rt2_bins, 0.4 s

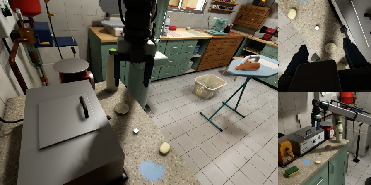R 796 -579 268, 7 -3 -100, -36 -93 0, 79. Camera 1094 -759 492, -65 47 -60, 50 86 13

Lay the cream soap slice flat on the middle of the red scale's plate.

0 166 177 85 123 116 69 83
